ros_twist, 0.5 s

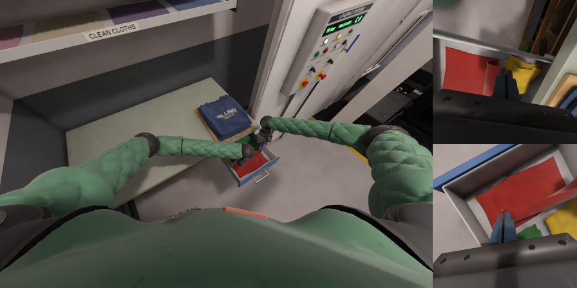R 632 -310 770, -45 8 -89, -22 96 19, 2. L 549 -116 782, 22 24 -94, 78 54 32, 2. Base. Head 0 58. Camera 134 -5 1664, 52 0 -85, 0 -100 0

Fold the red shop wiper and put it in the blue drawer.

right_twist: {linear: {x: 0.028, y: 0.015, z: 0.029}, angular: {x: 0.08, y: 0.40, z: -0.58}}
right_gripper: {position: 0.003}
left_twist: {linear: {x: 0.031, y: 0.020, z: 0.033}, angular: {x: -0.12, y: 0.16, z: 0.01}}
left_gripper: {position: 0.003}
cmd_vel: {linear: {x: 0.000, y: 0.000}, angular: {z: 0.000}}
head: {pan: 0.00, tilt: 0.00}
